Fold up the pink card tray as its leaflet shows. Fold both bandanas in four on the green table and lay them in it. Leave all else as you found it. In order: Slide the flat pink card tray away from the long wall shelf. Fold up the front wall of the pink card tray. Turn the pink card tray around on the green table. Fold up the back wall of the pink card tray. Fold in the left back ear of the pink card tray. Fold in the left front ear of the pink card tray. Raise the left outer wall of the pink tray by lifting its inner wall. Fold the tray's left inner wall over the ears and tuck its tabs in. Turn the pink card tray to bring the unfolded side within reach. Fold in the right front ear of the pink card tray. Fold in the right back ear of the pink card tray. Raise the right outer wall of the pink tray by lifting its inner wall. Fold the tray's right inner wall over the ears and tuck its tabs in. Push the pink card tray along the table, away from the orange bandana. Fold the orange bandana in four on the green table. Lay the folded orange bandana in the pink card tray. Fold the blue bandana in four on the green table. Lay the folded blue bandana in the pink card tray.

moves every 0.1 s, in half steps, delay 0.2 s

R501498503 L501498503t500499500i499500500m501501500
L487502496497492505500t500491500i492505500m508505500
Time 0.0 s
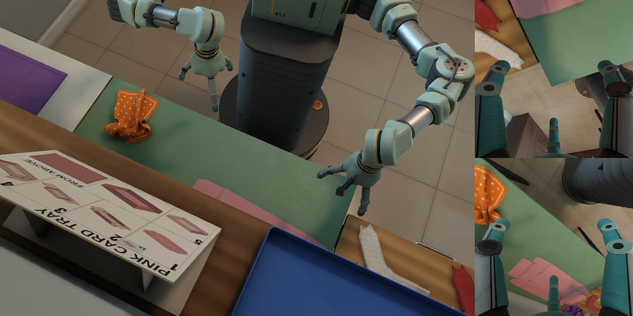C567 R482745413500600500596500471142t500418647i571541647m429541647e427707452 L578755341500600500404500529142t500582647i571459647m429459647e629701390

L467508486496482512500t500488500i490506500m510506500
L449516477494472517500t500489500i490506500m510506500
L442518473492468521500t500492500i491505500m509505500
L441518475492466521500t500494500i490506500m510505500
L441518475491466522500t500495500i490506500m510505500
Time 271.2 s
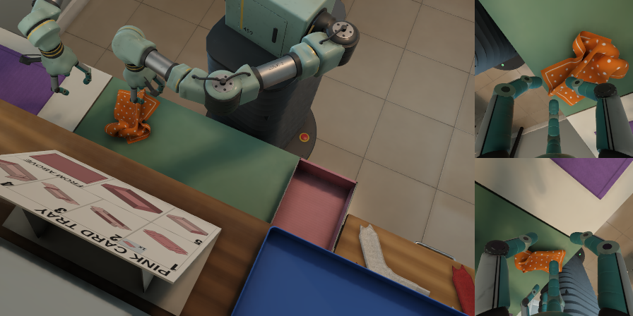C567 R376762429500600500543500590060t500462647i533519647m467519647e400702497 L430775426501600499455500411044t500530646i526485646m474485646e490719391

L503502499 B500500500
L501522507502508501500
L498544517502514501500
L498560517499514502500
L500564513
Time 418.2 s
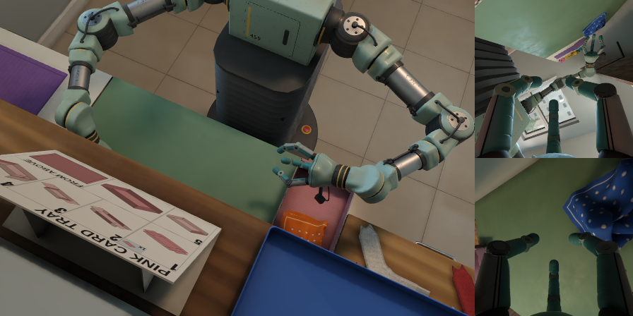C567 R412776345524581447467559574054t500465646i531518646m470518646e404729447 L532752356415534540457500410044t500530647i526485647m474485646e640731372

L497498505
hold
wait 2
R498498499498506499500
R496500496498510499500
R489504490498514499500
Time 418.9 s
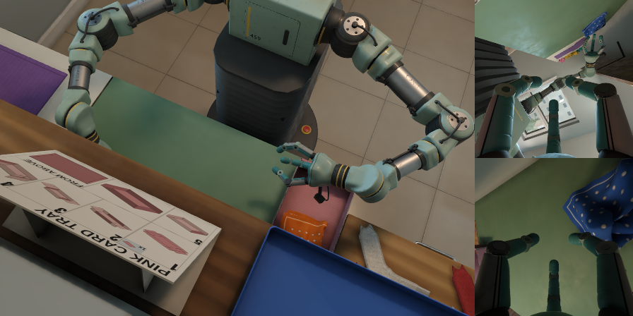C567 R412776345524581447467559574054t500465646i531518646m470518646e404729447 L532752356415534540457500410044t500530647i526485647m474485646e640731372

R483508485500516500500
R477512479500516500500
R472514475499516502500
R470514471499516502500
R470514471497516501500
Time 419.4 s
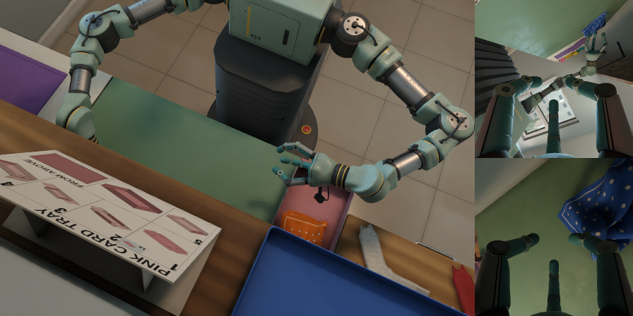C567 R408778341519581444476559577054t500465646i531518646m470518646e405730446 L532752356415534540457500410044t500530647i526485647m474485646e640731372

R470514471498516499500
R471514472498516499500
R474512476500514500500
R479510480499514502500
R483506485499516502500
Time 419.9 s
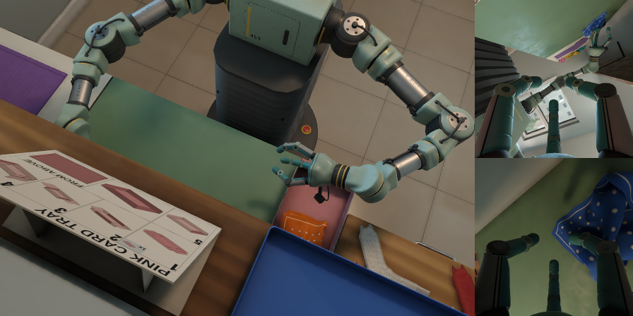C567 R401782334511580441485560579054t500465646i531518646m470518646e409732439 L532752356415534540457500410044t500530647i526485647m474485646e640731372

R489504490499516502500
R494504495502512501500
R497508496506506501500
R499514497509504500500
R499520497511504501500
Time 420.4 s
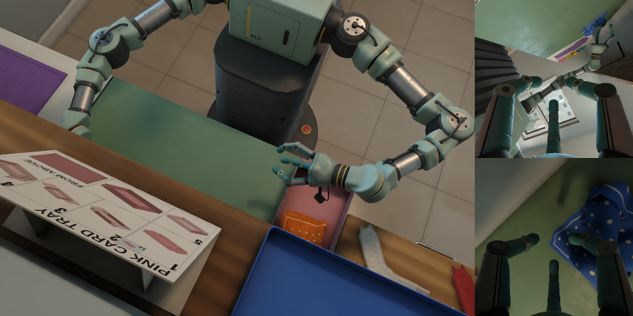C567 R398784331505581441493559580054t500465646i531518646m470518646e412733435 L532752356415534540457500410044t500530647i526485647m474485646e640731372

R500524496511504501500
R500524496511502501500
R501520498511502501500
R502514501511502501500
hold
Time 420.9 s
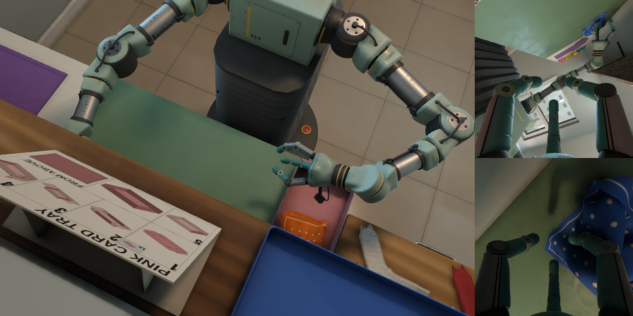C567 R397790329503585448495552585054t500465646i531518646m470518646e418734427 L532752356415534540457500410044t500530647i526485647m474485646e640731372

hold
hold
hold
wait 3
R503498508
hold
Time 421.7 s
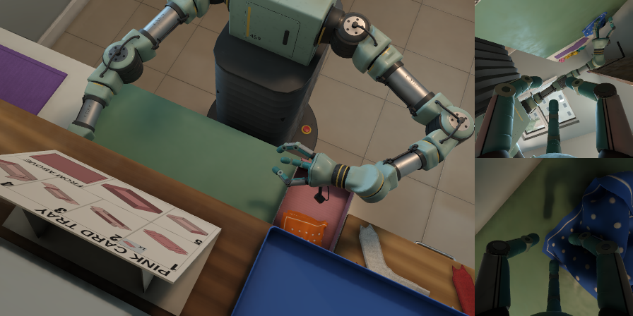C567 R397791329502587451495549587054t500465646i531518646m470518646e423733423 L532752356415534540457500410044t500530647i526485647m474485646e640731372

hold
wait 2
R502498505
R502502505
R502504505
R502506505
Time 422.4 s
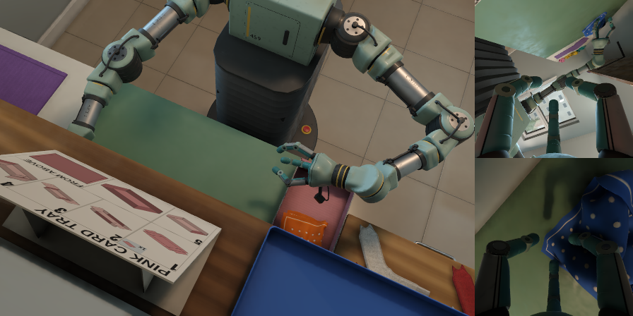C567 R397792329502587451495549587054t500465646i531518646m470518646e422734424 L532752356415534540457500410044t500530647i526485647m474485646e640731372

R502506505
R502506505
R502508505
hold
R503508504i500501501m500501501
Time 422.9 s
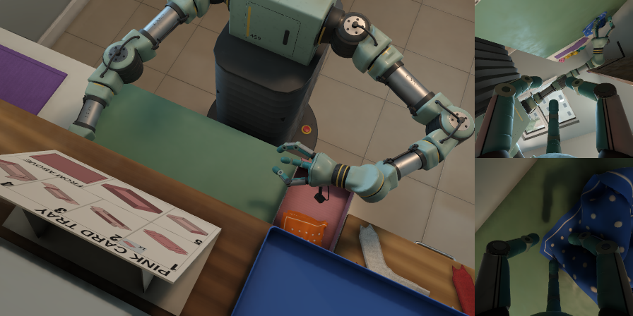C567 R397793329502587451496549587054t500465646i530517646m470517646e423734423 L532752356415534540457500410044t500530647i526485647m474485646e640731372

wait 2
Rm500502501
Ri500502501
Ri500503501m499503501
Rm499503502
Rm499504502
Rt500504500i496499501m504500501
Rm504499500
Rt500504500i495498500m505498500
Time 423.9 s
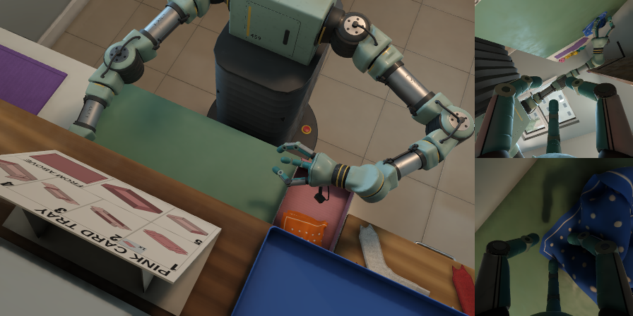C567 R397793329502587451495549587053t500465646i530516646m470516646e423735423 L532752356415534540457500410044t500530647i526485647m474485646e640731372

Rt500504500i495499500m505498500
Rt500504500i495499500m504499500
R502504505t500504500i495499500m504499500
Rt500504500i496499500m504499500
Rt500504500i496499500
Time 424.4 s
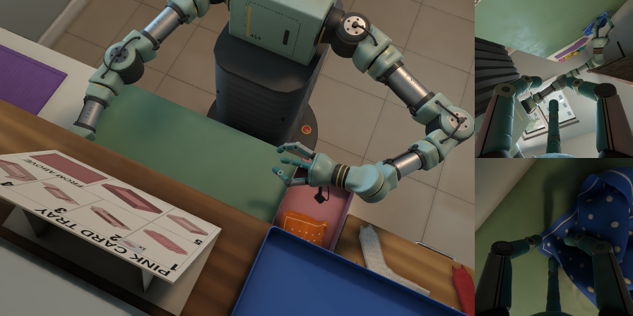C567 R397793329502587451495549587039t500471646i524512646m476512646e423735423 L532752356415534540457500410044t500530647i526485647m474485646e640731372

Rt500504501i496499501m503499501
Rt500504501i496499501m503500501
Rt500505500i496499500m503499500
Rt500506499i495499500m504499500
R502502505t500506499i495499500m504499500
